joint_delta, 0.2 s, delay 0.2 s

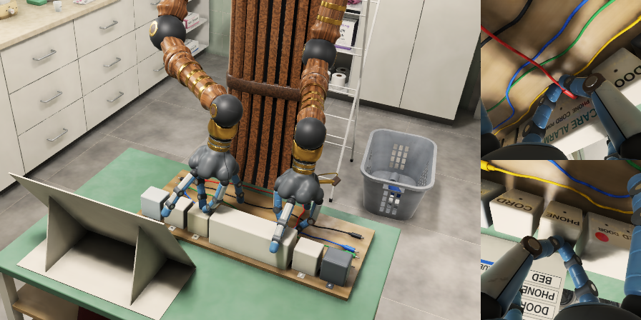R joints 13 29 -63 73 14 -86 -4, 661 -12 956, 16 -13 -98, 63 77 0, 0, tips 0 -7 179, 120 0 175, 0 7 179, -120 0 175. L joints -60 10 68 85 -5 -78 -107, 623 223 907, 19 -3 -98, 15 99 0, 1, tips 0 9 178, 139 0 161, 0 -11 181, -141 0 160. Torso joints 694. Camera 1743 361 1854, -81 -21 -55, -28 96 5

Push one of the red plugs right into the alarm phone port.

R496499500483500518501500t500508496i500500500m500490494r500500500 L513513495492488504488499t500494496i501500499m499501498r501500500 T499
